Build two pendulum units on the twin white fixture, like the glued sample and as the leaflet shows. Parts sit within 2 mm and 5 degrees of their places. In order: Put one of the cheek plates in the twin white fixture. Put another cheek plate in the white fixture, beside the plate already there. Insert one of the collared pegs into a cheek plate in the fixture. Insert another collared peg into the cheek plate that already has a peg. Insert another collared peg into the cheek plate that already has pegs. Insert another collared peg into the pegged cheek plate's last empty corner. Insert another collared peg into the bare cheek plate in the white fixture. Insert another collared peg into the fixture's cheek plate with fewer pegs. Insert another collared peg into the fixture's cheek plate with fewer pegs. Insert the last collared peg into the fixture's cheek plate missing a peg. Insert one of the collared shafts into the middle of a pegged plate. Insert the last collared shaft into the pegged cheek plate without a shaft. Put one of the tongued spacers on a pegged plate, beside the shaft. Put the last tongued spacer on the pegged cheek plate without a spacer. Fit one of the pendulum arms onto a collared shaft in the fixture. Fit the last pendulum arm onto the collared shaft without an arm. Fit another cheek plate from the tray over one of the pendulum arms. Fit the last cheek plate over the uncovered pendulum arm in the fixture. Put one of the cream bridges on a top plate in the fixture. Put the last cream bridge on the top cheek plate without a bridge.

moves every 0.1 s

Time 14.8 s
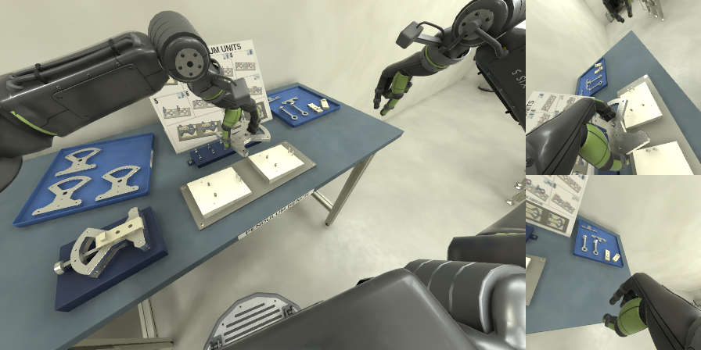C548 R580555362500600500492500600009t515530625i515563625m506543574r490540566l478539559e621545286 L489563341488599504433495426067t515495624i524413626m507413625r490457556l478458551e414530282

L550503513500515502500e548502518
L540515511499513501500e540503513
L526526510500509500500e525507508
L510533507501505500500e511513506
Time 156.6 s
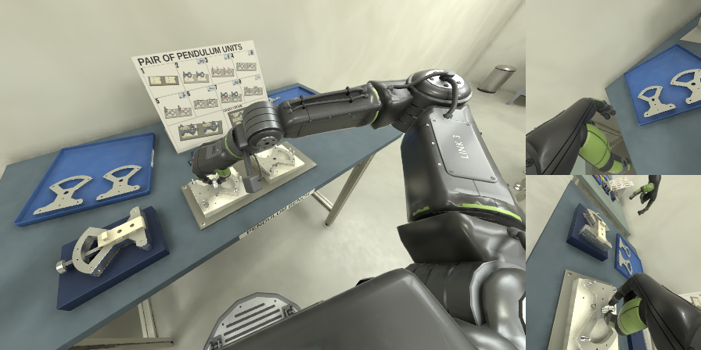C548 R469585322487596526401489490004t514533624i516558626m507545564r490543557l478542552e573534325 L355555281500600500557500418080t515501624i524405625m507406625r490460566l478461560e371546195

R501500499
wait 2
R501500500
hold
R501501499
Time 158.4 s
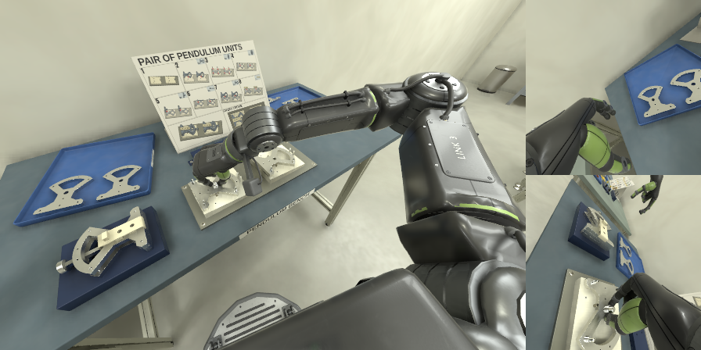C548 R468587322487596526401490490004t514532625i516558625m507545564r490543557l478542552e573535326 L355555281500600500557500418080t515501624i524405625m507406625r490460566l478461560e371546195

R502499500
R502499500
hold
hold
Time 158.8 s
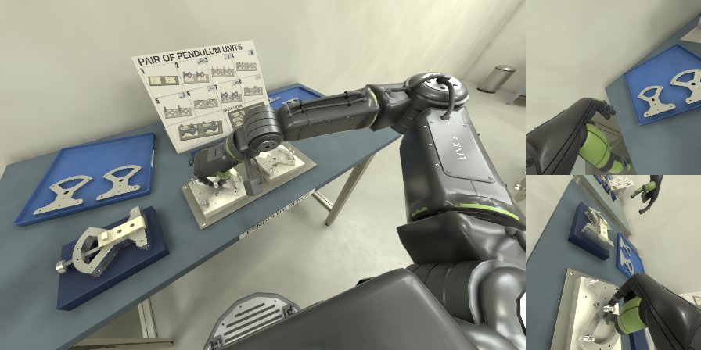C548 R469587323487596526401489490004t514533625i516558625m507545564r490543557l478542552e573535325 L355555281500600500557500418080t515501624i524405625m507406625r490460566l478461560e371546195

hold
R502499500
hold
R502499500t502508498i501493498
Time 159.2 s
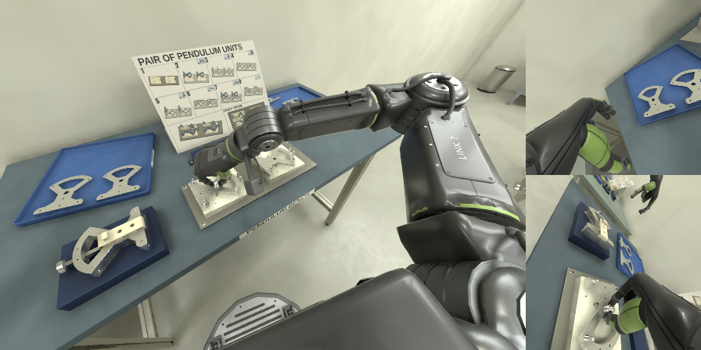C548 R469587323487596526401489490004t514533625i516558625m507545564r490543557l478542552e573535325 L355555281500600500557500418080t515501624i524405625m507406625r490460566l478461560e371546195

R502499500
hold
hold
hold
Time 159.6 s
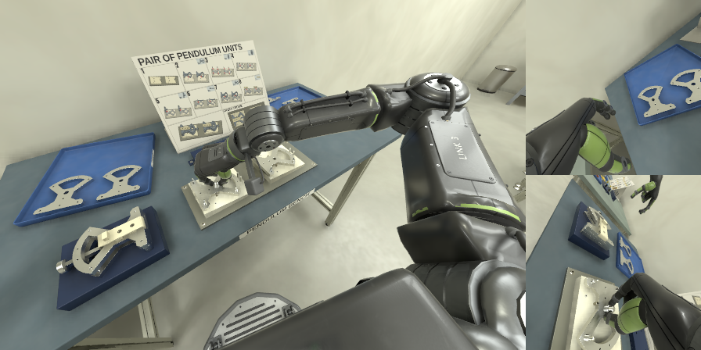C548 R469587323487596526401489490004t515533625i516558626m507545564r490543557l478542552e573535325 L355555281500600500557500418080t515501624i524405625m507406625r490460566l478461560e371546195

Rt501504499i501496499
Rt500499500i500499500
Rt500498500i500502500
Rt500496500i499504500
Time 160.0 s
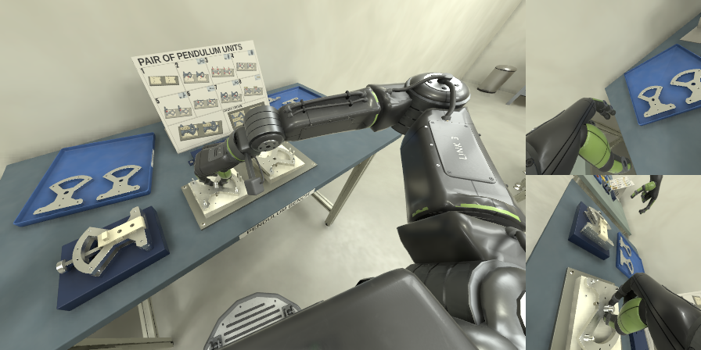C548 R469587323487596526401489490006t515531625i516559626m507545564r490543557l478542552e573535325 L355555281500600500557500418080t515501624i524405625m507406625r490460566l478461560e371546195

Rt500493500i499509500m500500502r500500502l500500502
Rt500495500i499507500m500499505r500498503l501498503
Rm500500504r500498504l500499502
Rm500499506r500500502l501498503
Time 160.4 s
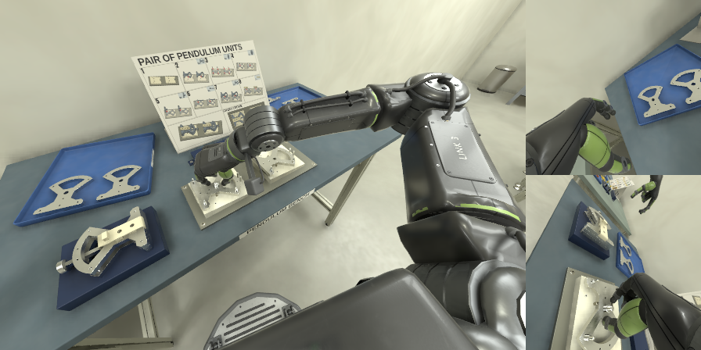C548 R469587323487596526401490490015t515526625i515567626m507544568r490541560l478540555e573535325 L355555281500600500557500418080t515501624i524405625m507406625r490460566l478461560e371546195

Rt500501500m499499505r500500502l501498503
Rr500500502l501499503
Rm500500502r500500502
Rr500500502l500500502
Rr500500502
Rr500500502l500500501
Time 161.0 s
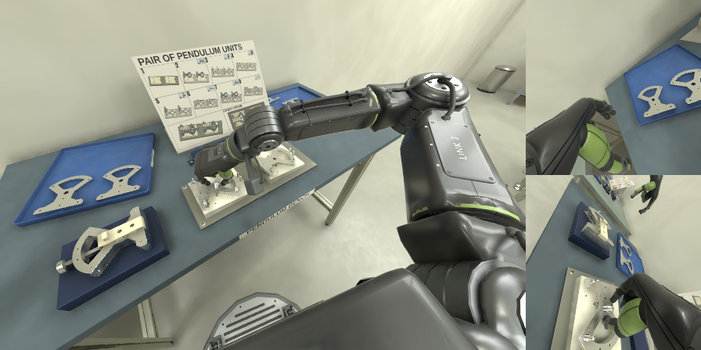C548 R469587323487596526401490490014t515527625i515568626m507543574r490541565l478539559e573535325 L355555281500600500557500418080t515501624i524405625m507406625r490460566l478461560e371546195

hold
R502496499r500499501
R503488497
R504482499500502500500
R506480506500506500500
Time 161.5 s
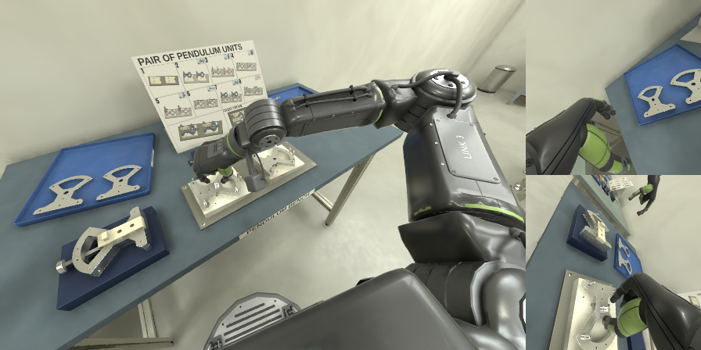C548 R470583322488596526401490492014t515527625i515568626m507543574r490540566l478539560e574533325 L355555281500600500557500418080t515501624i524405625m507406625r490460566l478461560e371546195

R508485519499511499500
R509493536498516499500e502495498
R509500548497520499500e501496499
R510503553498522498500
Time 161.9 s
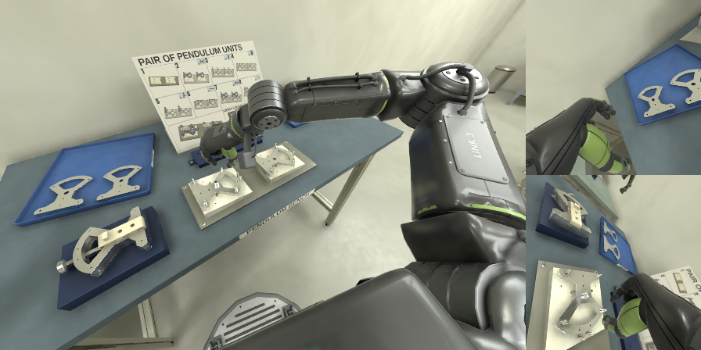C548 R473580336495597525401491514014t515527625i515568626m507543574r490540566l478539560e575531324 L355555281500600500557500418080t515501624i524405625m507406625r490460566l478461560e371546196

R511502553499523498500
R511502553500524498500
R510502554501524497500
R510502554501523497500e481496504
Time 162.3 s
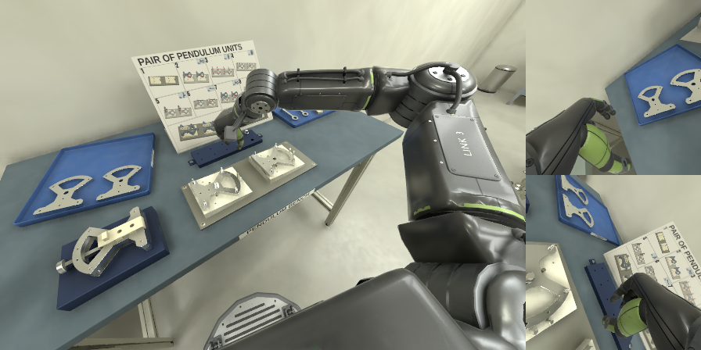C548 R478581360507597523412495547014t515527625i515568626m507543574r490540566l478539560e571531325 L355555281500600500557500418080t515501624i524405625m507406625r490460566l478461560e371546195

R510503554502523497500
R510502553503523498500
R510503548503521498500
R509504542503518498500
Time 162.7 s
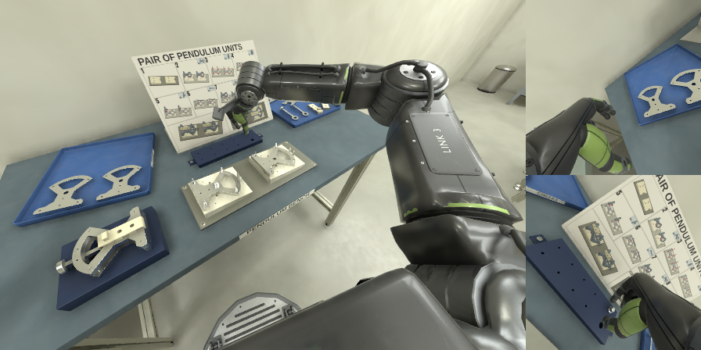C548 R482583382518596521432497573014t515527625i515568626m507543574r490540566l478539560e562531327 L355555281500600500557500418080t515501624i524405625m507406625r490460566l478461560e371546195

R507506530503513498500
R506508517503507498500
R504506507
R502502502
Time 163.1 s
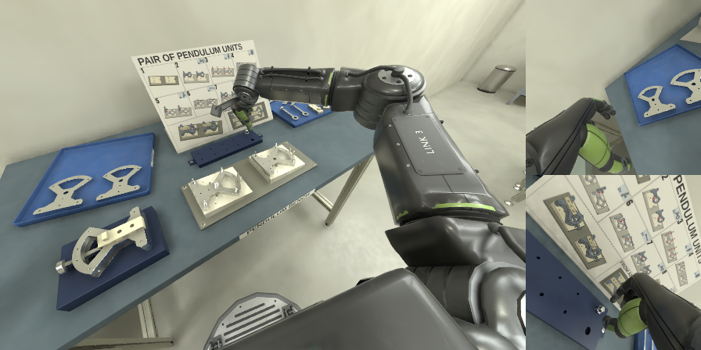C548 R485586391523595521442496581014t515527625i515568626m507543574r490540566l478539560e557533328 L355555281500600500557500418080t515501624i524405625m507406625r490460566l478461560e371546195

R501500500500500501500
hold
hold
hold
Ri500499500
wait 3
